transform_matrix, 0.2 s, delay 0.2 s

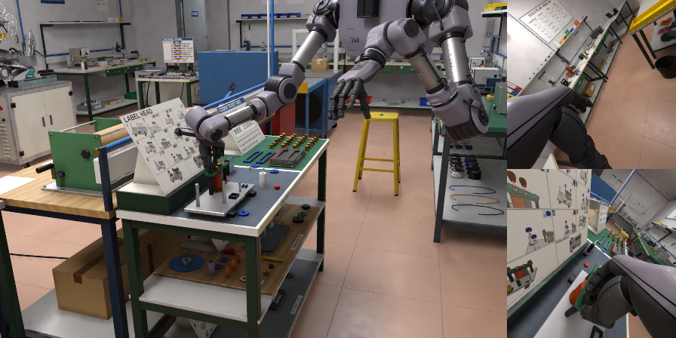R 501 -354 937, -2 -2 -100, -80 -60 3, 22, tips 15 28 124, 22 65 125, 5 66 125, -12 43 55, -28 40 51. L 439 230 1196, 14 16 -98, -99 11 -12, 96, tips 15 12 123, 26 -105 124, 5 -106 125, -16 -106 122, -40 -102 103. Base. Camera 1345 1001 1424, -58 -76 -30, -79 62 -2
right matrix: 0.602 -0.798 -0.024 0.501 -0.798 -0.602 -0.024 -0.354 0.005 0.034 -0.999 0.937; gripper: 0.022; thumb: 0.015 0.028 0.124; index: 0.022 0.065 0.125; middle: 0.005 0.066 0.125; ring: -0.012 0.043 0.055; little: -0.028 0.040 0.051
left matrix: -0.085 -0.987 0.135 0.439 -0.981 0.107 0.162 0.230 -0.174 -0.119 -0.978 1.196; gripper: 0.096; thumb: 0.015 0.012 0.123; index: 0.026 -0.105 0.124; middle: 0.005 -0.106 0.125; ring: -0.016 -0.106 0.122; little: -0.040 -0.102 0.103
base: 0.000 0.000 0.000

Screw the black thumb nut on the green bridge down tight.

right matrix: 0.323 -0.946 -0.040 0.498 -0.946 -0.323 -0.013 -0.354 0.000 0.042 -0.999 0.938; gripper: 0.025; thumb: 0.016 0.027 0.124; index: 0.022 0.067 0.125; middle: 0.005 0.067 0.126; ring: -0.012 0.042 0.056; little: -0.027 0.040 0.051
left matrix: -0.086 -0.987 0.134 0.438 -0.981 0.107 0.161 0.231 -0.174 -0.117 -0.978 1.196
